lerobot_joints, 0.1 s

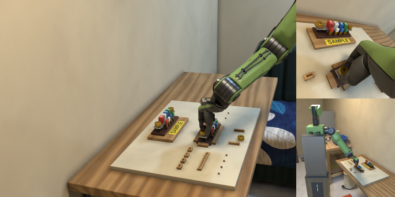R joints -17 37 94 -93 122, 274 -493 889, 6 -7 -100, -42 -91 4, 9, tips 14 30 124, 15 63 125, 7 45 63, -10 43 56. Torso joints 885. Base. Camera 1256 348 1491, -61 -71 -34, -75 66 -5
{"j1.pos": -16.5, "j2.pos": 36.9, "j3.pos": 94.4, "j4.pos": -93.2, "j5.pos": 122.4, "grip.pos": 10, "thumb_x.pos": 13.7, "thumb_y.pos": 29.5, "thumb_z.pos": 124.0, "index_x.pos": 15.2, "index_y.pos": 62.8, "index_z.pos": 125.4, "middle_x.pos": 6.7, "middle_y.pos": 45.0, "middle_z.pos": 63.2, "ring_x.pos": -10.2, "ring_y.pos": 43.1, "ring_z.pos": 55.9, "t1.pos": 885.2, "forward.pos": 0.0, "left.pos": 0.0, "turn_left.pos": 0.0}

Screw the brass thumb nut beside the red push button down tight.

{"j1.pos": -15.4, "j2.pos": 36.4, "j3.pos": 93.6, "j4.pos": -95.2, "j5.pos": 126.3, "grip.pos": 0, "thumb_x.pos": 17.4, "thumb_y.pos": 43.8, "thumb_z.pos": 119.9, "index_x.pos": 17.2, "index_y.pos": 48.4, "index_z.pos": 120.6, "middle_x.pos": 6.6, "middle_y.pos": 45.1, "middle_z.pos": 63.2, "ring_x.pos": -10.1, "ring_y.pos": 42.7, "ring_z.pos": 56.2, "t1.pos": 885.3, "forward.pos": 0.0, "left.pos": 0.0, "turn_left.pos": 0.0}
